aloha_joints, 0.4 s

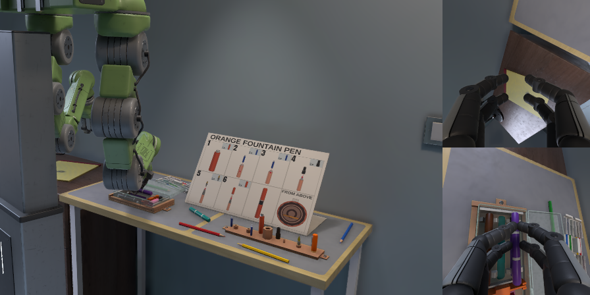R joints -42 -24 34 87 39 -73 40, 367 156 52, 24 59 -77, 89 18 41, 0, tips 18 -4 146, 18 8 146, -18 12 147, -18 -14 146. L joints 43 -25 46 109 39 -117 32, 391 484 217, 41 38 -83, -69 -46 -56, 25, tips 18 21 147, 18 -20 147, -18 -21 147, -18 21 147. Torso joints 814. Base. Camera -573 -1180 598, 70 67 -23, 70 -72 4
[0.743, -0.437, 0.797, 1.900, 0.684, -2.043, 0.556, 0.20, 0.018, 0.021, 0.147, 0.018, -0.020, 0.147, -0.018, -0.021, 0.147, -0.018, 0.021, 0.147, -0.734, -0.411, 0.587, 1.520, 0.679, -1.270, 0.702, 0.00, 0.018, -0.004, 0.146, 0.018, 0.008, 0.146, -0.018, 0.012, 0.147, -0.018, -0.014, 0.146, 0.814, 0.000, 0.000, 0.000]

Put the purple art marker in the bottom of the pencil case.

[0.743, -0.437, 0.797, 1.899, 0.684, -2.043, 0.556, 0.20, 0.018, 0.021, 0.147, 0.018, -0.021, 0.147, -0.018, -0.021, 0.147, -0.018, 0.021, 0.147, -0.732, -0.406, 0.575, 1.507, 0.677, -1.251, 0.687, 0.00, 0.018, -0.002, 0.145, 0.018, 0.005, 0.144, -0.018, 0.006, 0.145, -0.018, -0.008, 0.144, 0.814, 0.000, 0.000, 0.000]
